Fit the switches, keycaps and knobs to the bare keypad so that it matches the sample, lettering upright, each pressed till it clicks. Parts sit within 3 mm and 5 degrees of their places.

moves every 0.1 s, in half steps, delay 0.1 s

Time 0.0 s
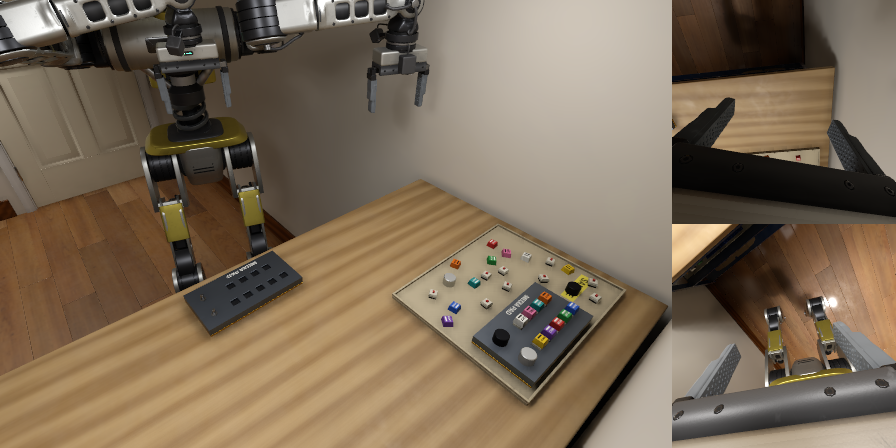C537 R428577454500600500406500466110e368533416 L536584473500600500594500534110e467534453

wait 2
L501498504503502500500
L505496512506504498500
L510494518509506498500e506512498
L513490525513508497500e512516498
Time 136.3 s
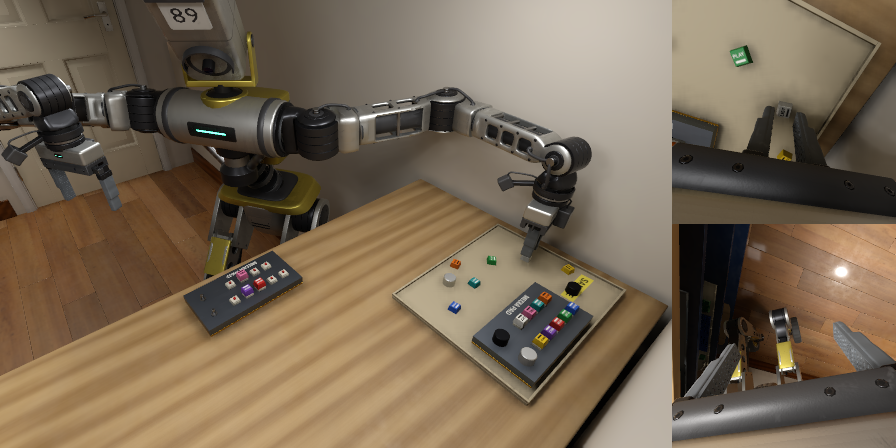C537 R377612415500600500405500532110e318576452 L603637406500600500567500575024e563583466

L500518500
L500520500e502514499
L500520500500500500494
L500514500
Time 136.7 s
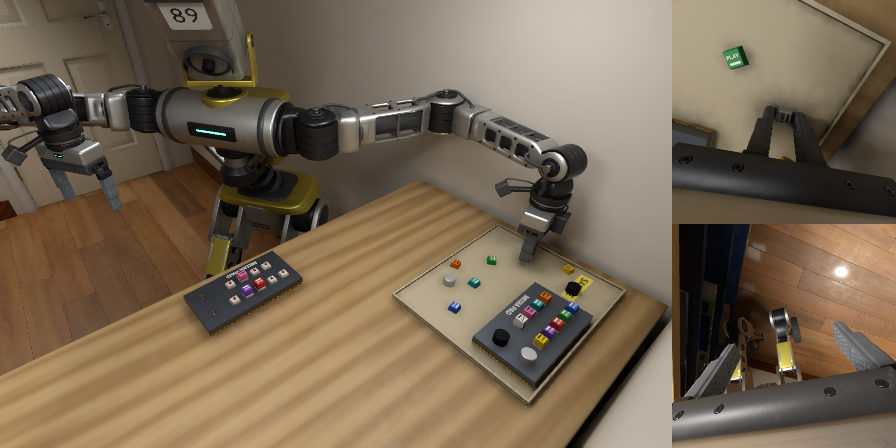C537 R377612415500600500405500532110e318576452 L603641406500600500567500574024e563585466

L500508500
L500506500501500502497
L500506500501500502491
L500506500500500500491
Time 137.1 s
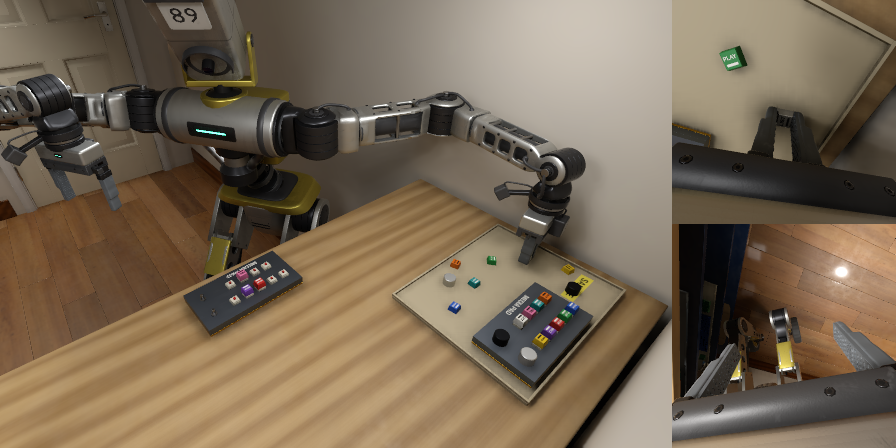C537 R377612415500600500405500532110e318576452 L603642406500600500567500574017e563585466

L500506500500500500492
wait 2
L500504500
L500500500
L497482500
L490462498500498500500
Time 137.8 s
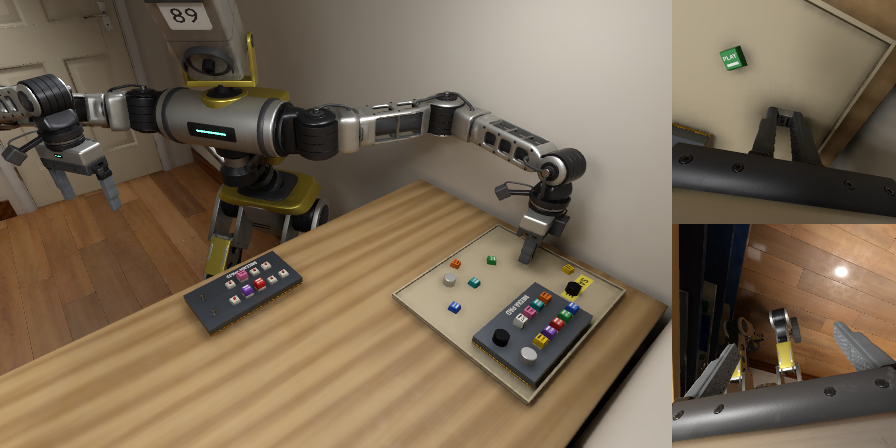C537 R377612415500600500405500532110e318576452 L603640405500600500567500574017e563584466

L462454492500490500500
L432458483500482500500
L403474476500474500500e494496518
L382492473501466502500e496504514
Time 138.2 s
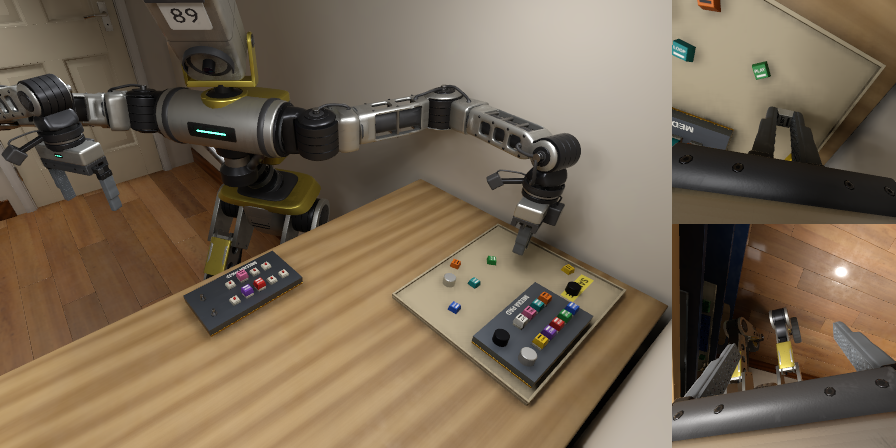C537 R377612415500600500405500532110e318576452 L592632403501600500559500580017e562582469

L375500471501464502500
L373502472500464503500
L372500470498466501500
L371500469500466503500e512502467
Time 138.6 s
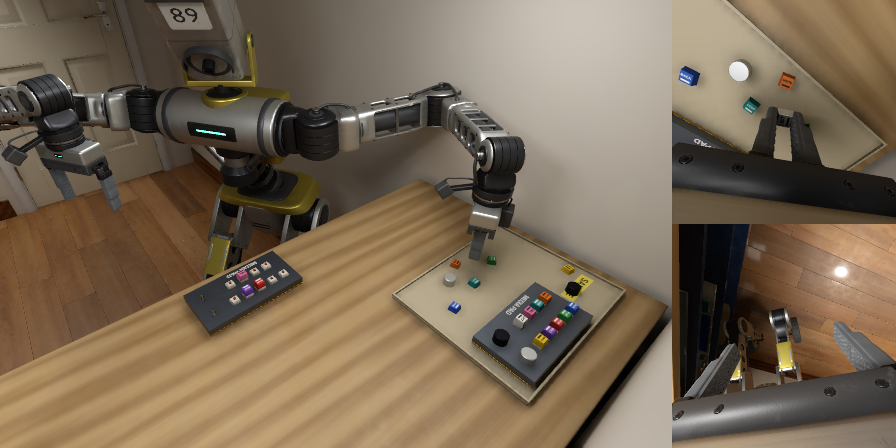C537 R377612415500600500405500532110e318576452 L564632396501600500536500593017e562580468

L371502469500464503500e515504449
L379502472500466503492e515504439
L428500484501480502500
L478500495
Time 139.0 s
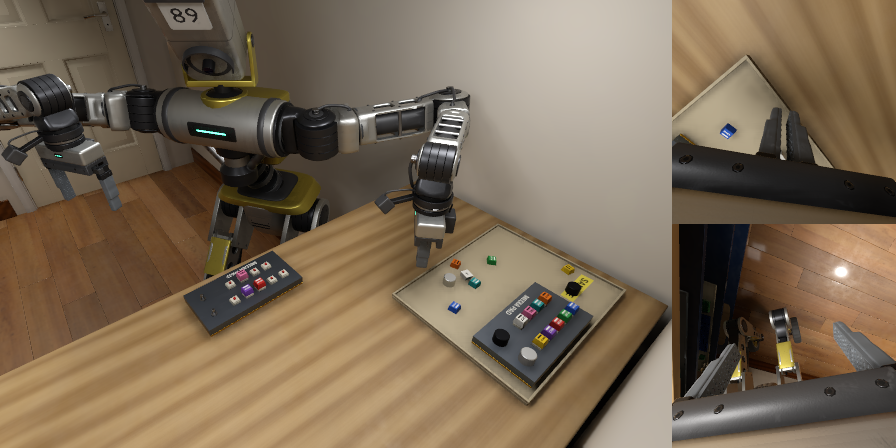C537 R377612415500600500405500532110e318576452 L538632390500600500512500599000e565581457

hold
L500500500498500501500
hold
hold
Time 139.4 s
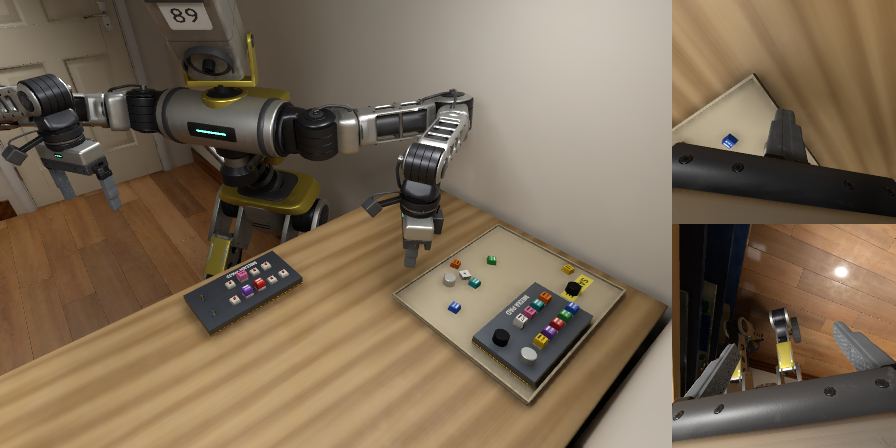C537 R377612415500600500405500532110e318576452 L537632390500600500510500599000e565581457

L508500501500484497523
L518500500501464494500
L533500502501438489500
L547500503503412485500e499490496
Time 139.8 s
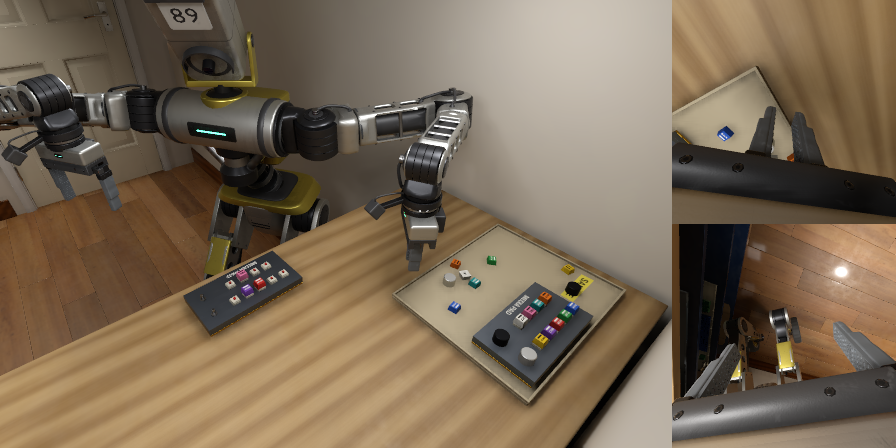C537 R377612415500600500405500532110e318576452 L540632391503600501491500600023e565579457

L555500504509398482500e502490483
L557500503512394483500e504492476
L557500503514392486500e503494469
L557500503517392489500e502488467
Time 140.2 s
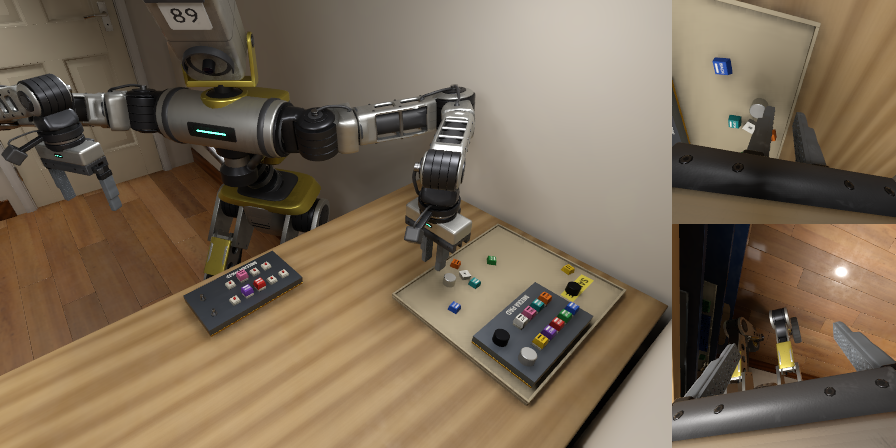C537 R377612415500600500405500532110e318576452 L552632391511598514423499564023e565578452

L555502504519396492500e497464471
L549500503519404495500e494460471
L538500502513428497500e497480477
L524504501507454499500e500498487
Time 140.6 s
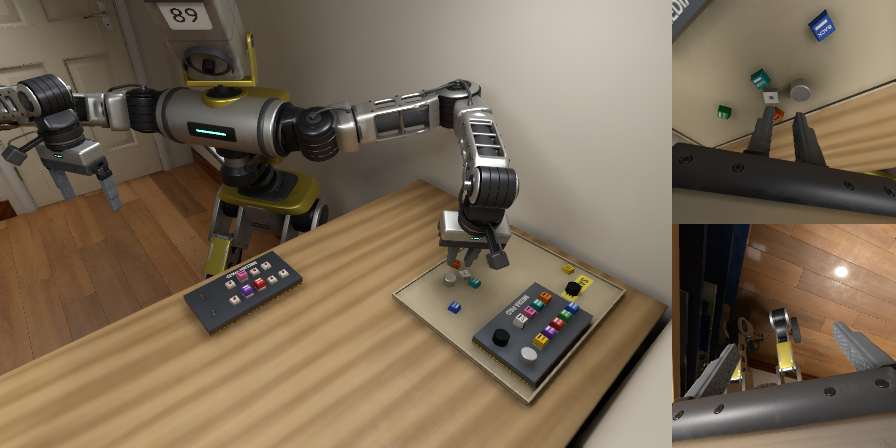C537 R377612415500600500405500532110e318577452 L564632392497595532400499493023e564572446

L511508501503478500500e501502494
L503510500e502506499
Le500500500
hold
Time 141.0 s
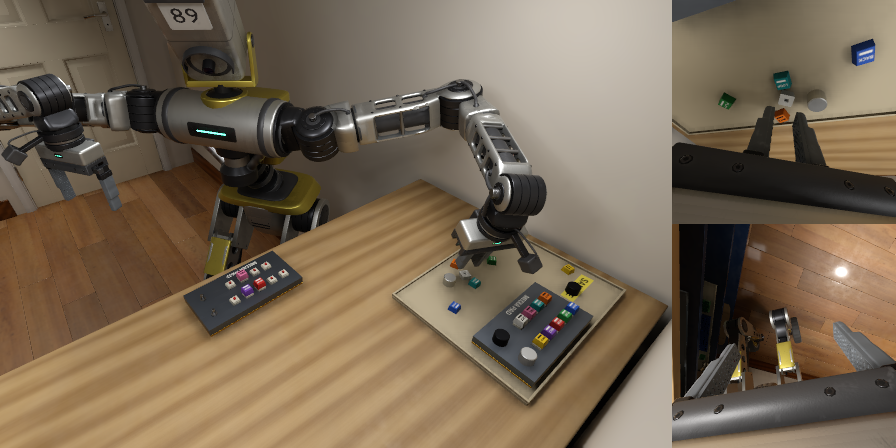C537 R377612415500600500405500532110e318576452 L566633392492594533402499479023e565572445

L500500500
hold
hold
L500504500502498499500
L500508500
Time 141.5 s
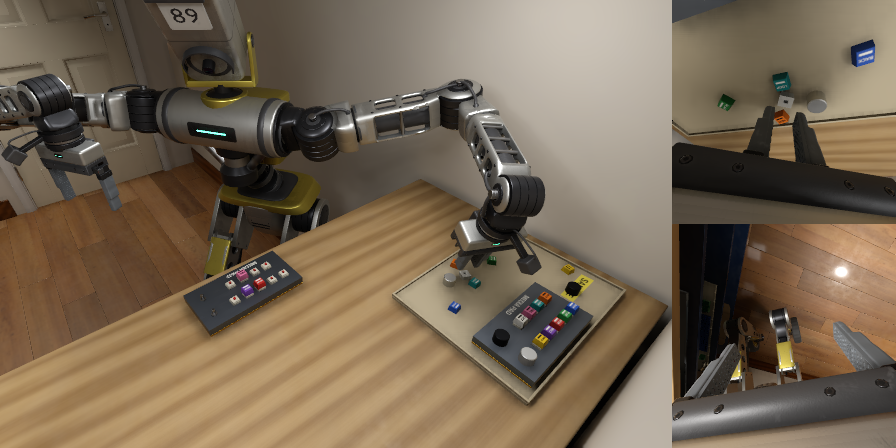C537 R377612415500600500405500532110e318576452 L566634392493594534402500478023e564572445

L500512500
L500516500
L500520500
L500520500
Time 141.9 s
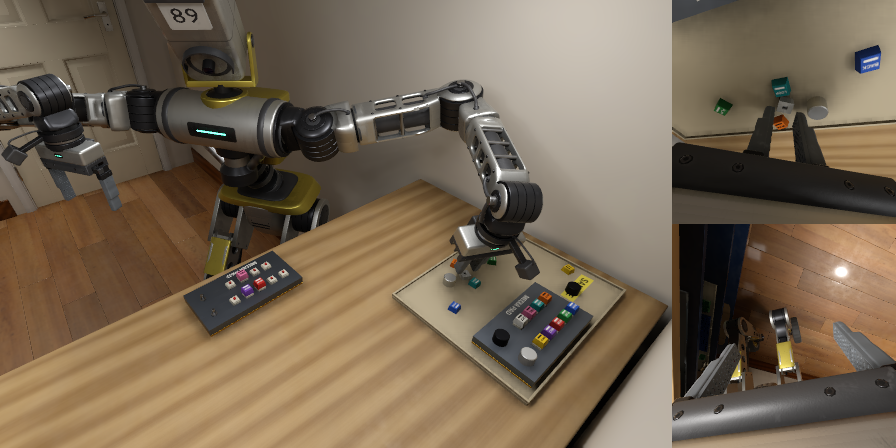C537 R377612415500600500405500532110e318576452 L566637392493594534402500478023e565572444

L500514500
L500508500500500500494
L500504500
L500502500
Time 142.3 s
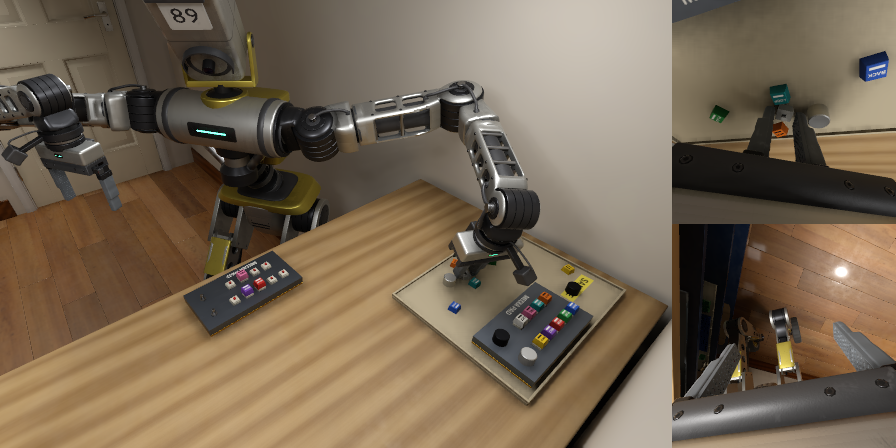C537 R377612415500600500405500532110e318576452 L566639392493594534402500478023e565572444

hold
hold
hold
L500500500500500500491
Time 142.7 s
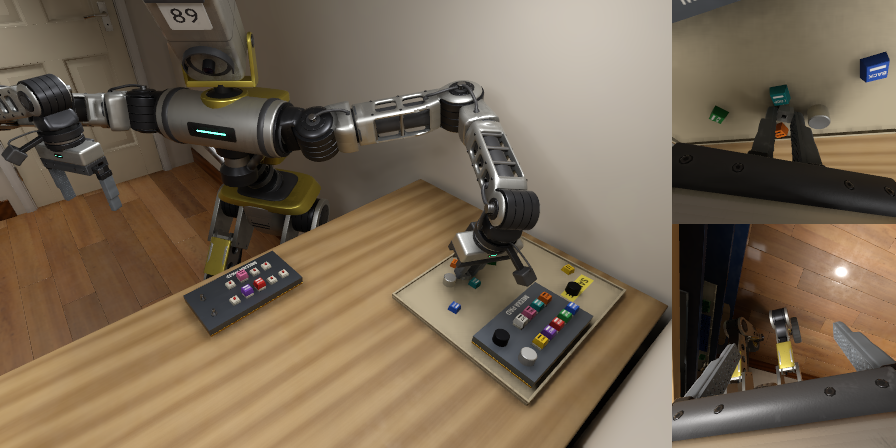C537 R377612415500600500405500532110e318576452 L566640392493594534402500478018e565572444

L500500500500500500491
L500496500500500500492
L500482500497502500500
L496468498493508498500
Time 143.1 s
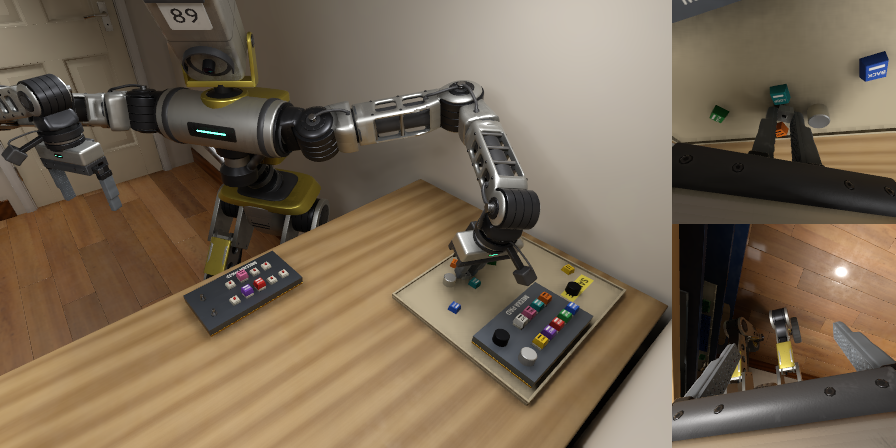C537 R377612415500600500405500532110e318576452 L566638392493594533402500479017e564572445

L489468493480524498500e498498533
L484476487467540498500
L478488482454556501500
L471496477447566508500
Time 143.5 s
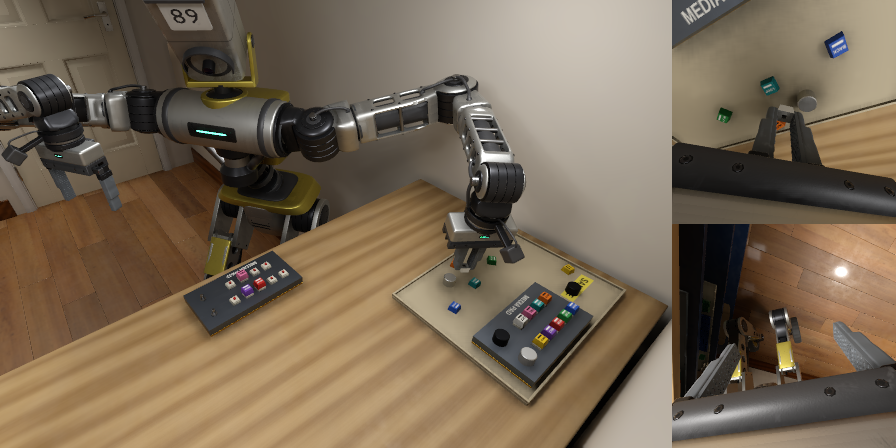C537 R377612415500600500405500532110e318577452 L562633390501599511400500508017e563571456

L468500477445570514500e489536581
L468500477445570522500
L468500477450570531500
L469500478454572535500
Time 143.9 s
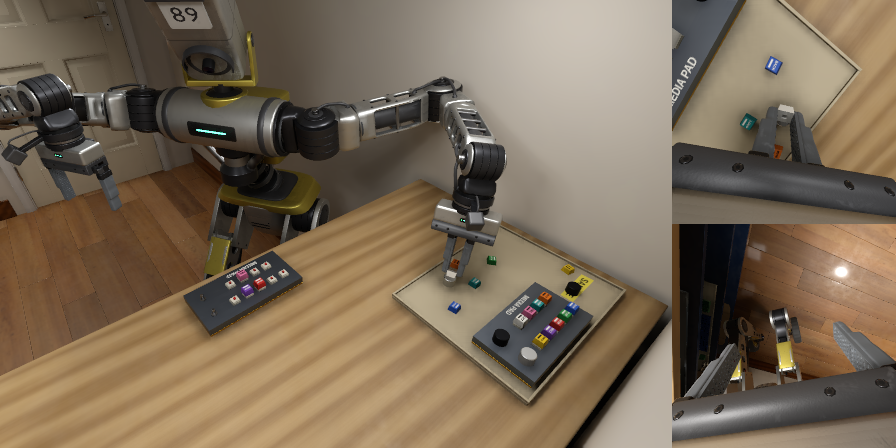C537 R377612415500600500405500532110e318576452 L555633384480594474419499559017e561581471

L471502477459572541500e505574488
L471500477466570544500e513570459
L472500479474564544500
L476502483480556539500
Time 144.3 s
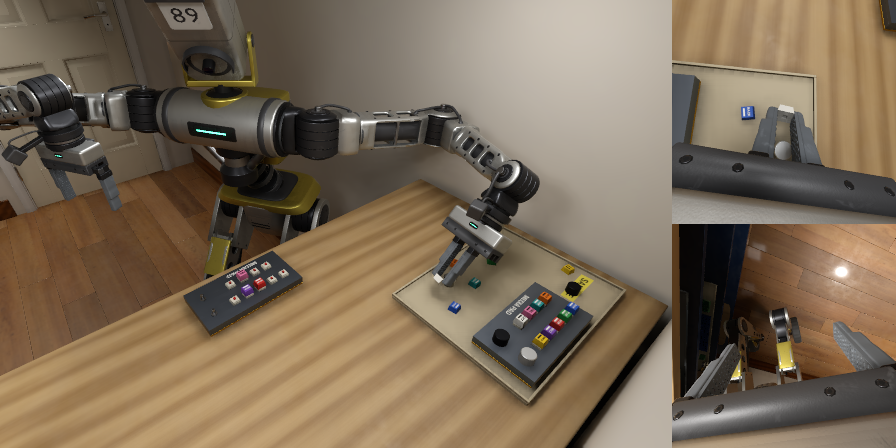C537 R377612415500600500405500532110e318576452 L549633380437572473460499591017e563595464

L485512489488538526500
L492522494496518514500
L497524500
L500520500500502500500
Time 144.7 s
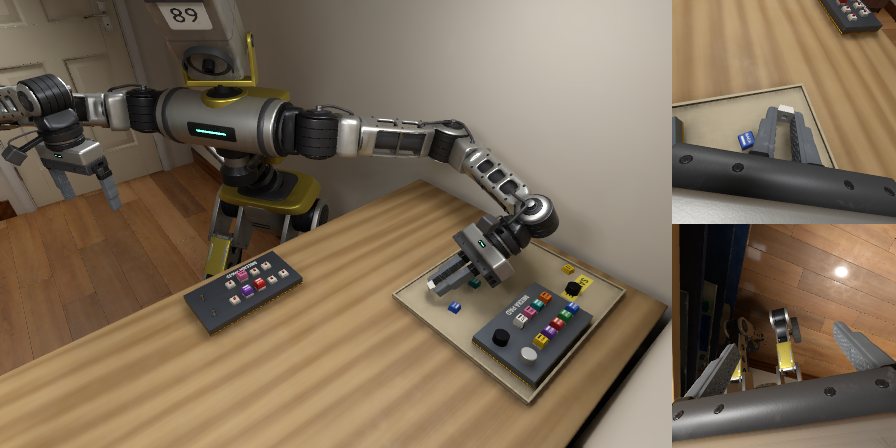C537 R377612415500600500405500532110e318576452 L547636378423561482477500597017e565597455

L500516500
L500514500
L500510500
hold
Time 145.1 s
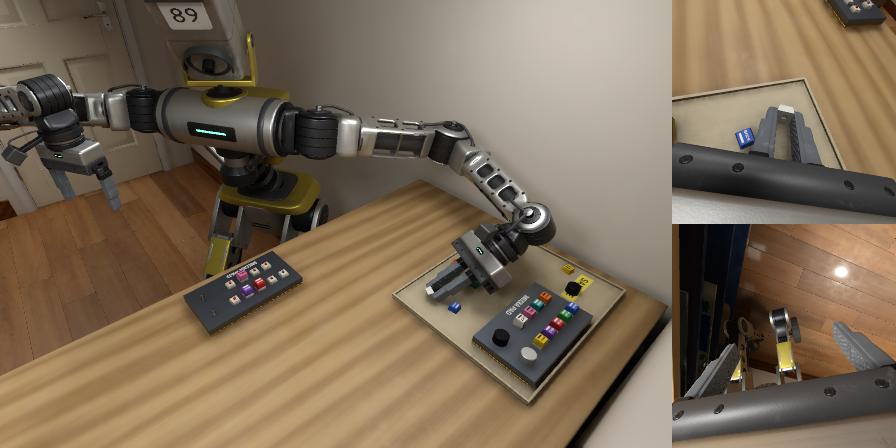C537 R377612415500600500405500532110e318576452 L547639378423562482478500597017e565598455

L500502500
hold
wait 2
L501500502500500500510
L500500500500500500503
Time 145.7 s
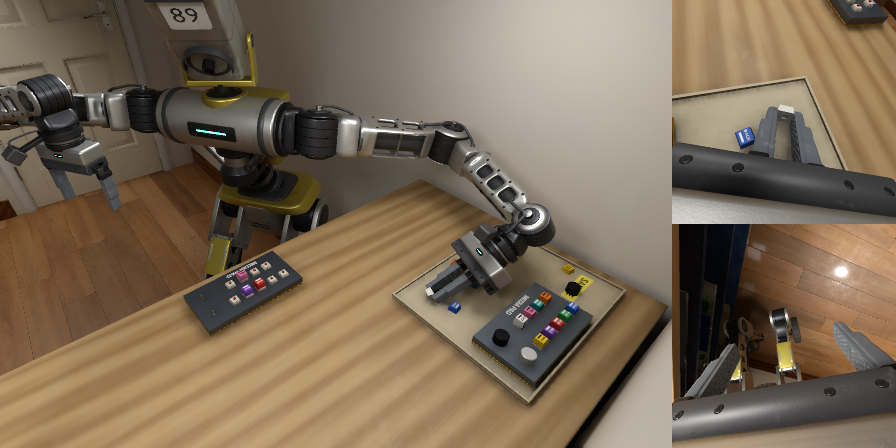C537 R377612415500600500405500532110e318576452 L547640378423562482478500597027e565598455

hold
L500500500500500500504
hold
hold
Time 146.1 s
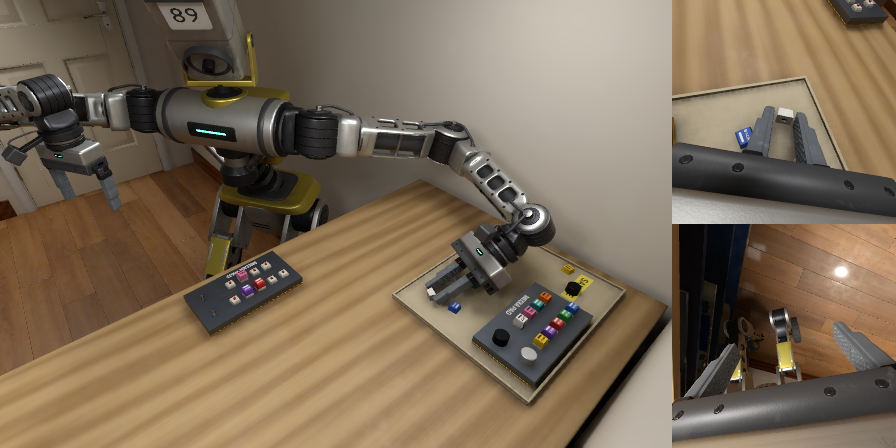C537 R377612415500600500405500532110e318576452 L547640378423562482478500597026e565598455

L500496500
L500488500
L500480500500500497500
L500474500502500496500
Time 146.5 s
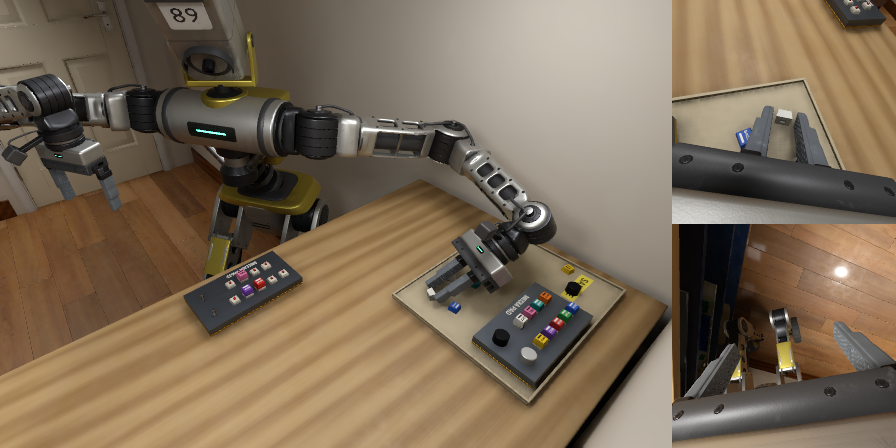C537 R377612415500600500405500532110e318576452 L547637378424562482477500597026e565597456

L500476500503500485500
L500486500508500465500e501484504
L500494500512500449500e503476497
L499498498515500436500
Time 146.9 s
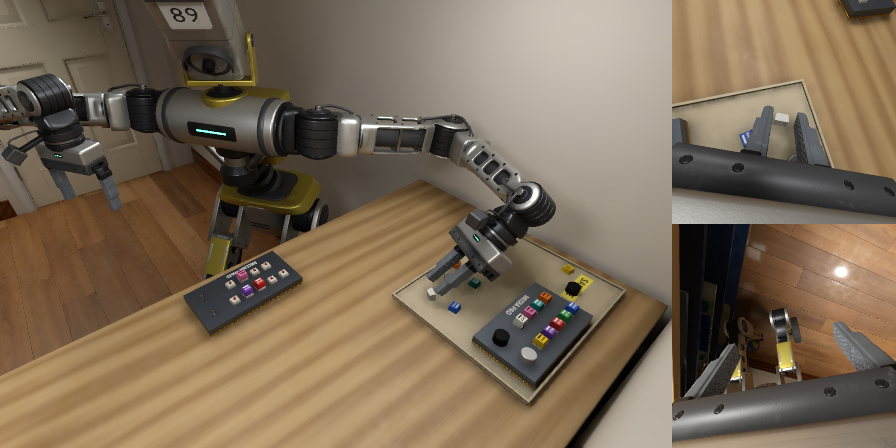C537 R377612415500600500405500532110e318577452 L547634378441580487477500597026e565593456

L499500498515500439500
L500500500510500453500
L500500500506500472500
L500500500501500489500
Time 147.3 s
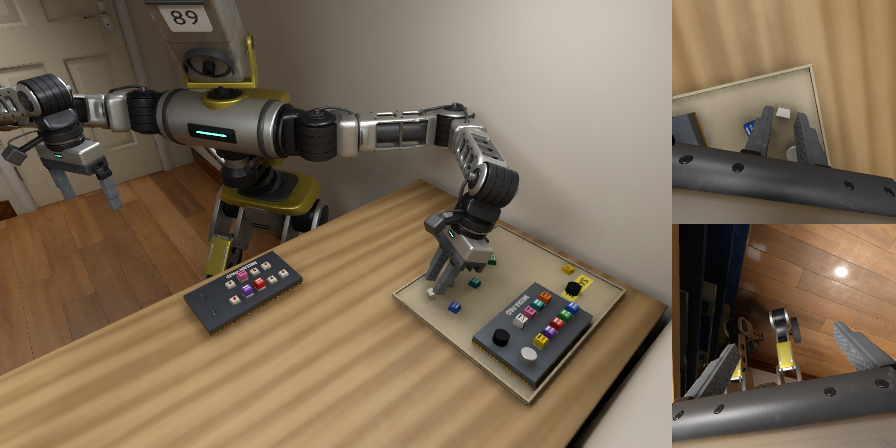C537 R377612415500600500405500532110e318577452 L547634378474596494477500597026e566587453

L500500500500500497500
L500500500
hold
L500500500502502496496
L500500500503502485500
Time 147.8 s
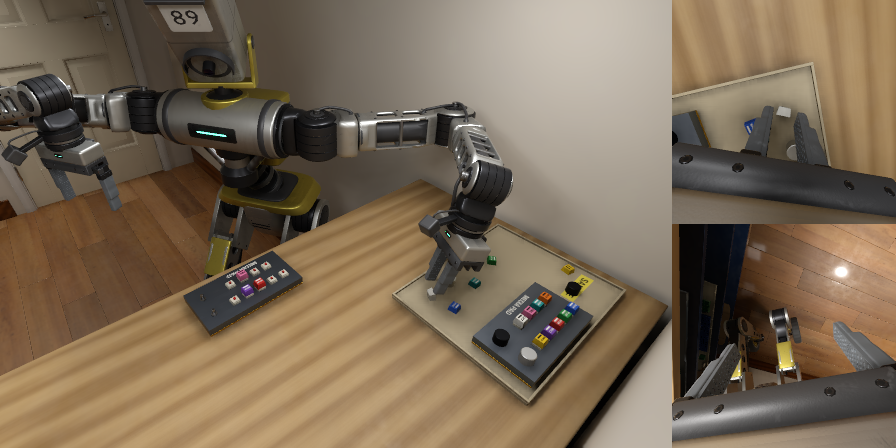C537 R377612415500600500405500532110e318577452 L547634378476597495478500597022e566586452

L500502500509500467500
L500500503514500447500e503486456
L500500500515500436500
L500500500514500435500
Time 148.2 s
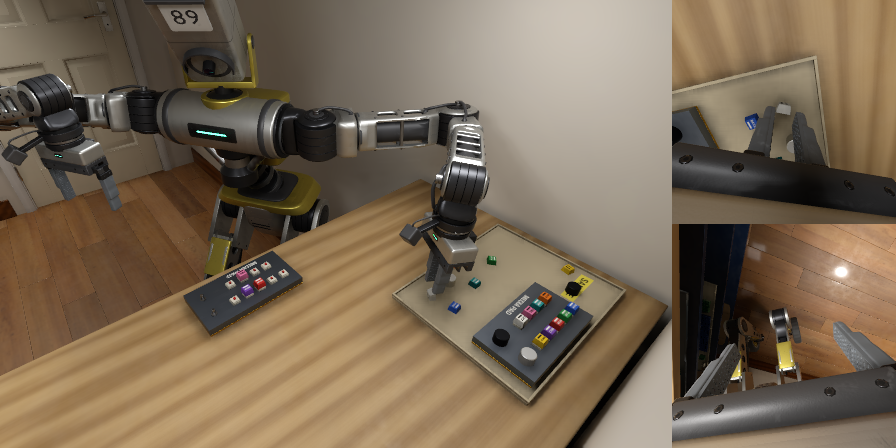C537 R377612415500600500405500532110e318576452 L547634378513599503478500598022e566584443

L500502500511500444500
L500504500508500462500
L501504502505500481500
hold
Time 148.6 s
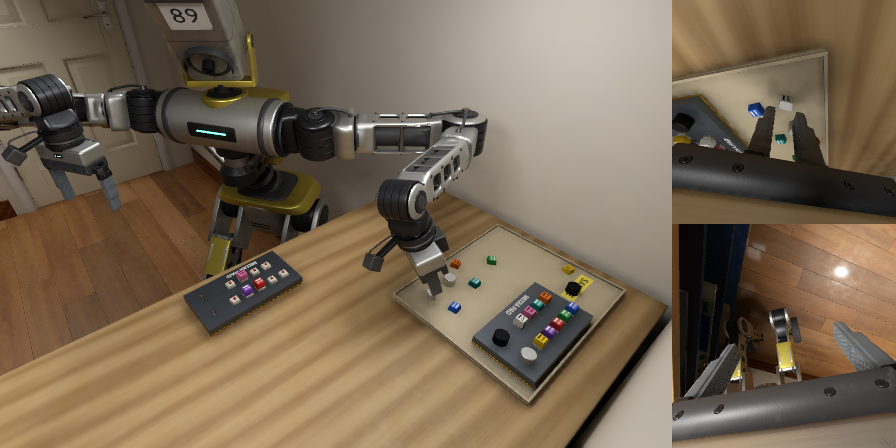C537 R377612415500600500405500532110e318576452 L547634378542590509478500597022e565583432

hold
hold
L500504500500502500500
L500508500500504500500
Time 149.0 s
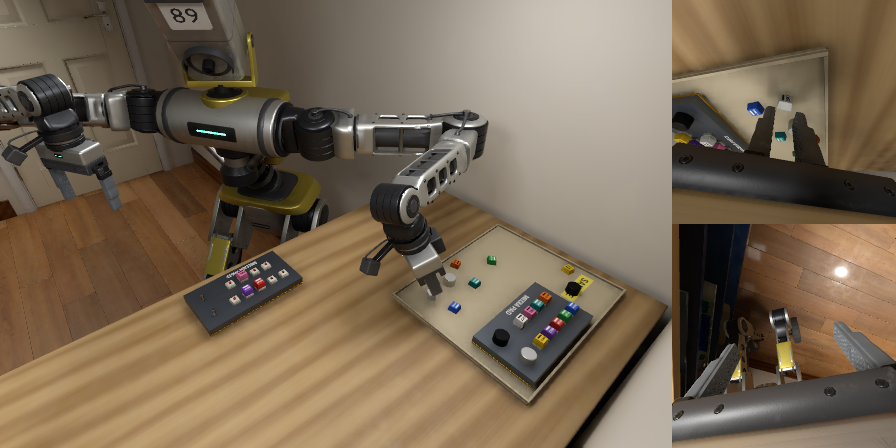C537 R377612415500600500405500532110e318576452 L547635378542590509478500598022e565583432

L500512500501504502500
L500516500501504502500
L500520500
L500520500
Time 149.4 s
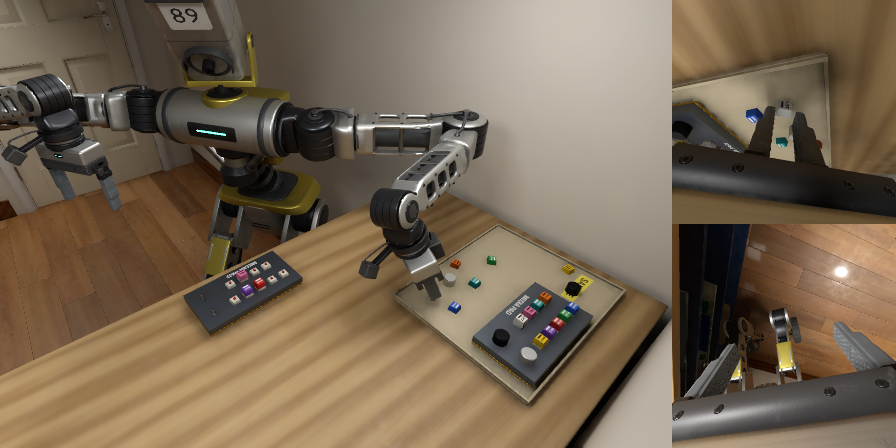C537 R377612415500600500405500532110e318576452 L547639378542590509481499598022e565583432

L500514500
L500508500500500500495
L500504500
hold
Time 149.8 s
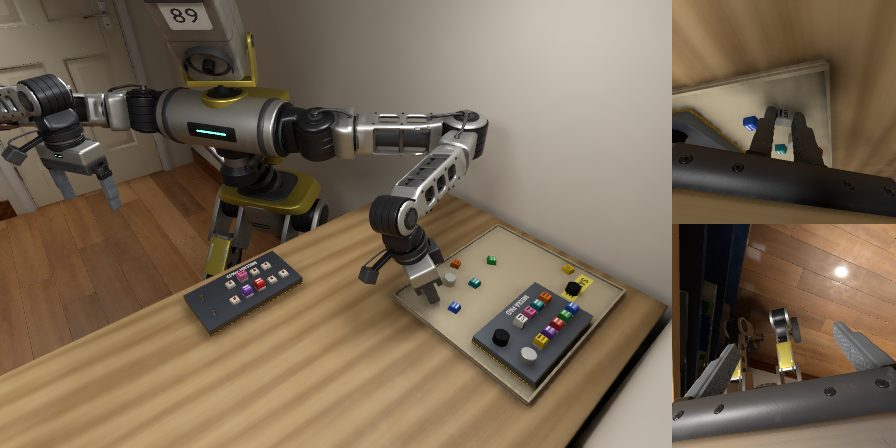C537 R377612415500600500405500532110e318576452 L547640378542590509481499598018e565583432

hold
L499500498500500500491
L499500498500500500491
L500500500500500500492
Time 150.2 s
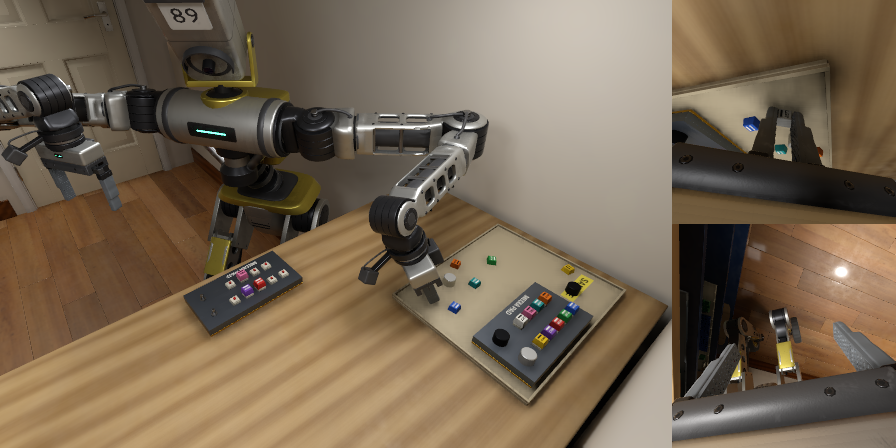C537 R377612415500600500405500532110e318576452 L547640378542590509481499598017e565583432

L500494500
L500490500498500501500
L500486500496500511500
L500486500496500524500e506502536
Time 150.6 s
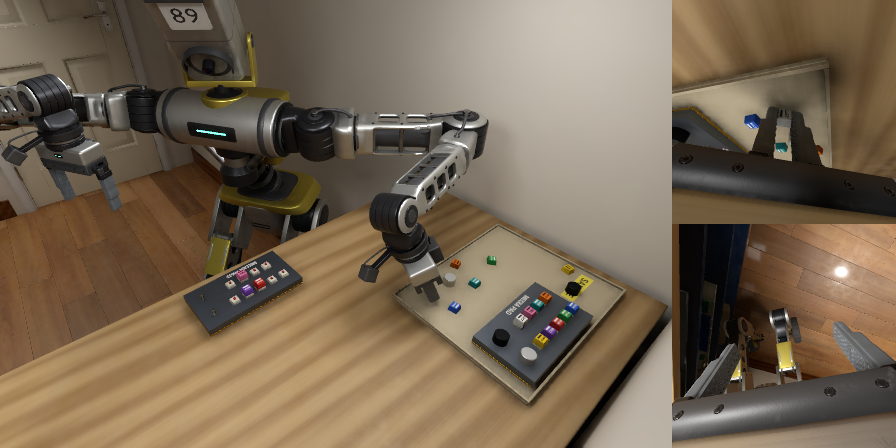C537 R377612415500600500405500532110e318576452 L547638378539592508481500598017e565583434

L500492500491500543500e506506557
L499498498488500561500
L498500501486500571500
L497498500486500574500
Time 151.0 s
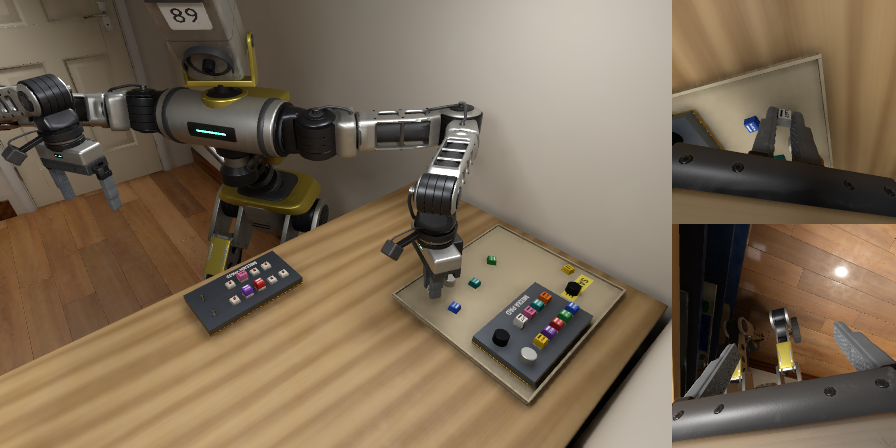C537 R377612415500600500405500532110e318576452 L546637378490600499481500598017e566584448

L499498498487500575500e498526545
L499498498487500575500
L497498500486500571500
L497498500486500565500e498536501
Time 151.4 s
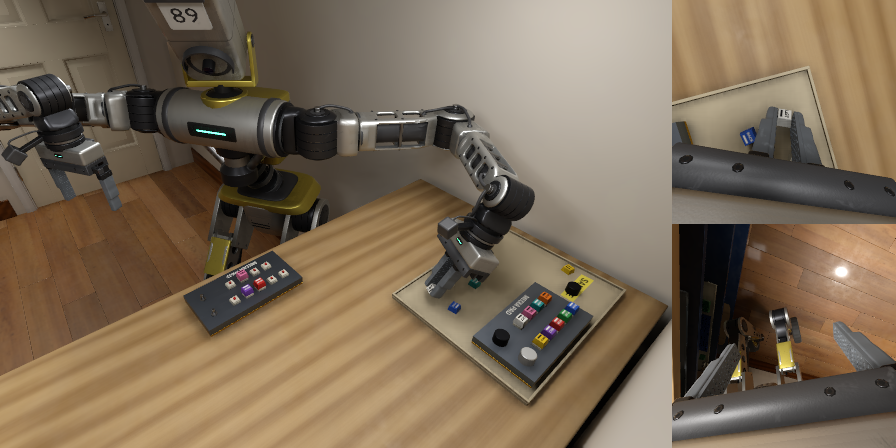C537 R377612415500600500405500532110e318576452 L546637378439578488481500598017e565590455

L497502500490500547500
L498506501494500528500
L498510501499500511500
L500512500
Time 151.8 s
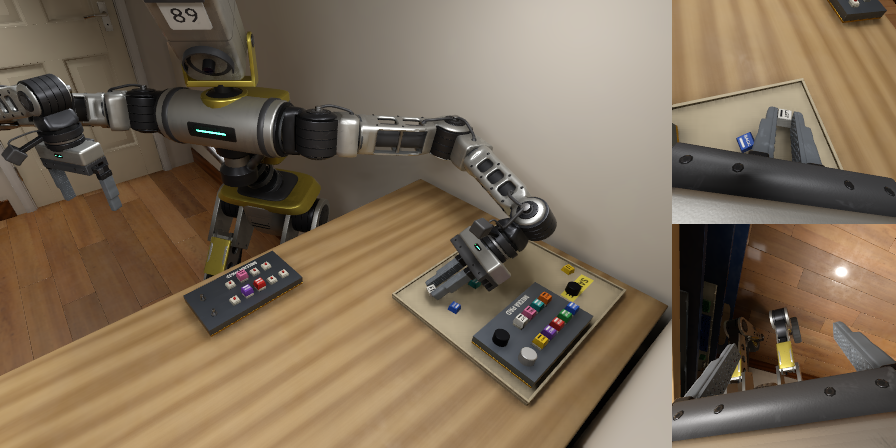C537 R377612415500600500405500532110e318576452 L546638378425565485481500598017e565594454

L500510500
L500508500500500500500
hold
L500500500500500500510
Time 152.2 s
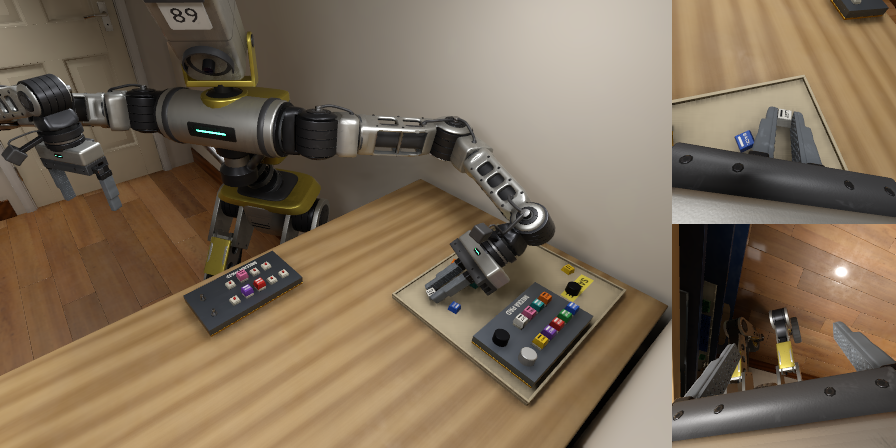C537 R377612415500600500405500532110e318576452 L546640378425565486481500598017e565594454

L500500500500500500503
L500500500500500500508
hold
hold
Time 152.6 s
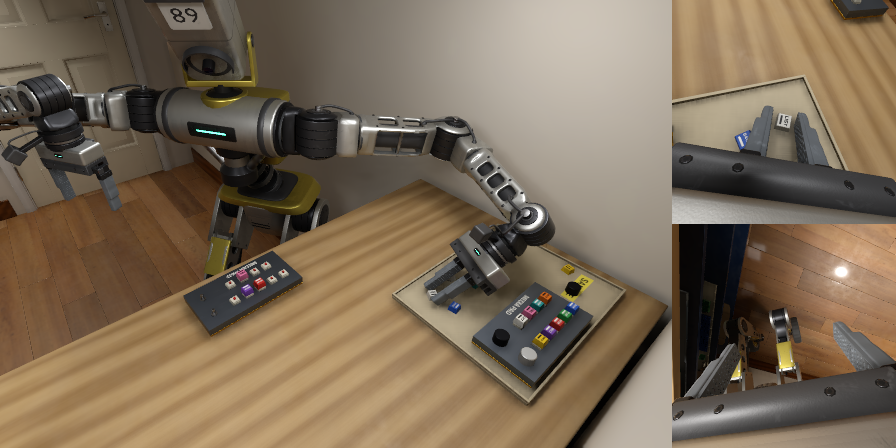C537 R377612415500600500405500532110e318576452 L546640378425565486481500598027e565594454

hold
L500498500
L500492500
L498484501
L498476501500500497500
L500474500502500493500
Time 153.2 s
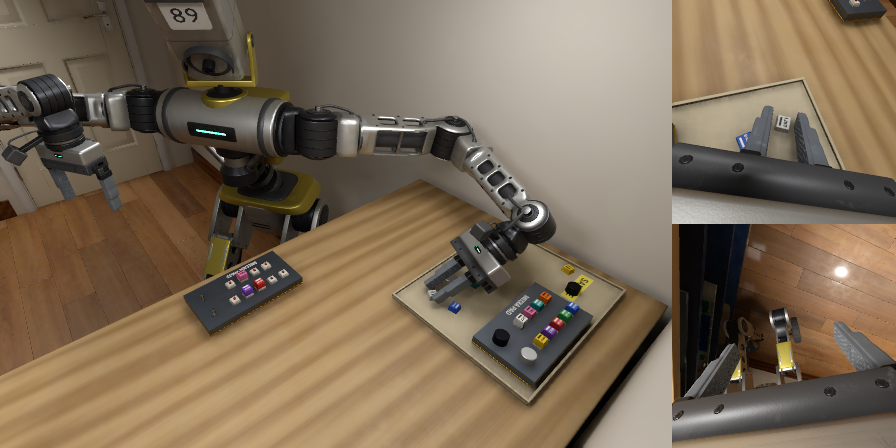C537 R377612415500600500405500532110e318576452 L546637378426565486481500598027e565594455

L500482500505500475500
L500492500509500457500
L500496500513500440500e502474496
L500500500514500429500
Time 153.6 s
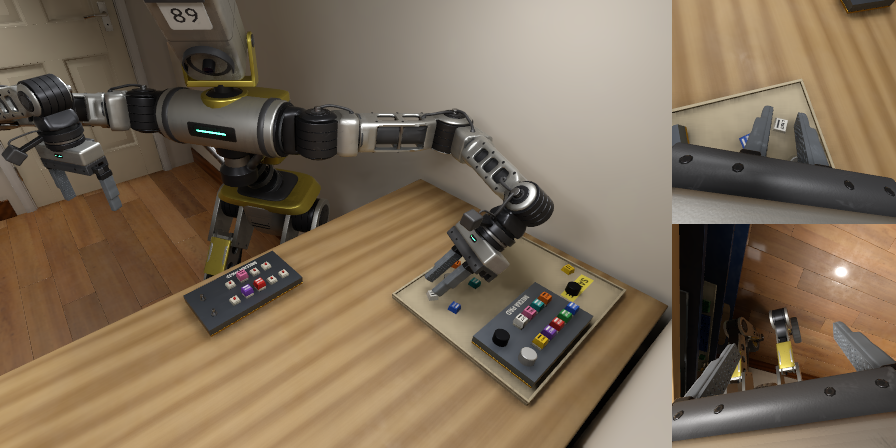C537 R377612415500600500405500532110e318576452 L546634378449586491481499598027e565589455

L499500498511502429500
L500498500512502436500
L502500499509500454500
L502500499506498472500
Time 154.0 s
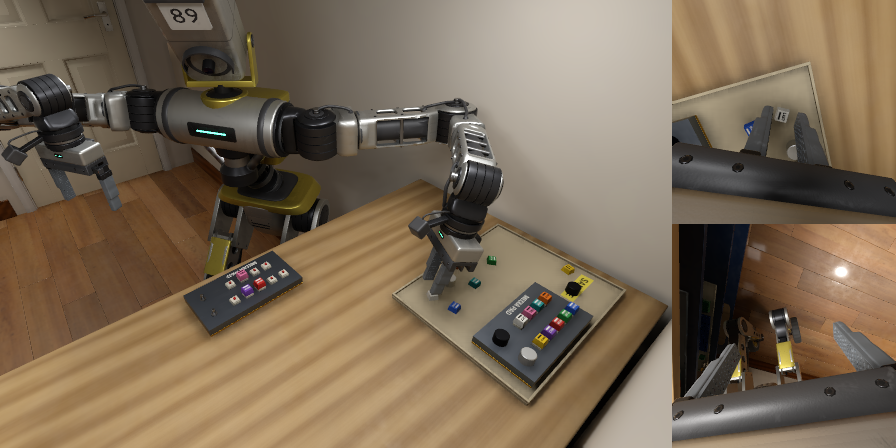C537 R377612415500600500405500532110e318576452 L546634378494600499481500598027e566583448

L500500500503500487500
hold
L500500500500500500500
hold
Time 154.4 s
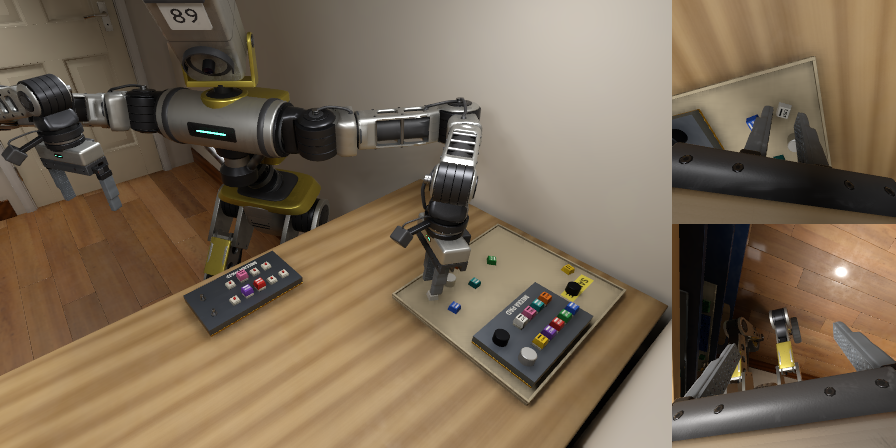C537 R377612415500600500405500532110e318576452 L546634378500600500481500598027e566582447

L501502502
L505508503500504500500
L509514505500508500500
L508520504500506500500
L503524500e500504500
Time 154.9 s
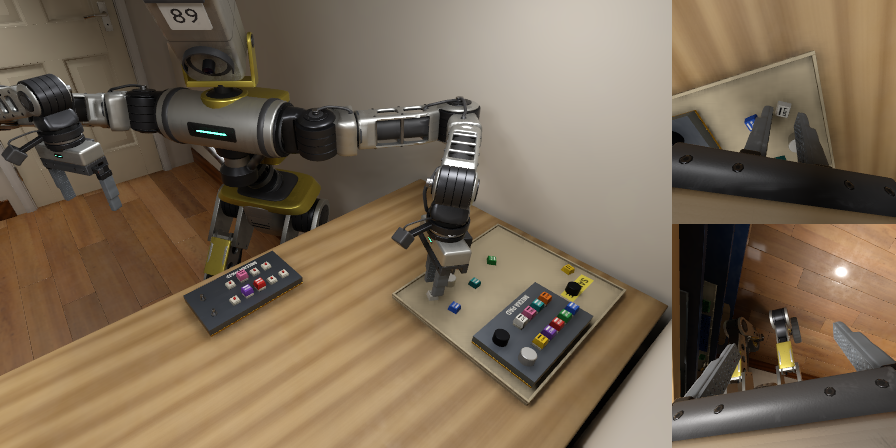C537 R377612415500600500405500532110e318576452 L547636379500600500485500599027e566582448

L500528500e501510502
L500526500500500500491e500502500
L500518500e500496500
L500510500e500500500
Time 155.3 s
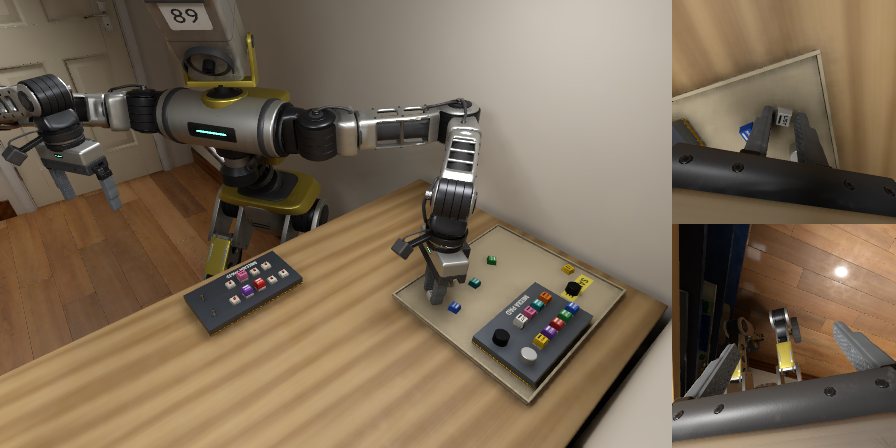C537 R377612415500600500405500532110e318577452 L547642379500600500485500599018e566583448

L500506500500500500497
L500506500500500500491
L500506500500500500491
L500506500500500500492
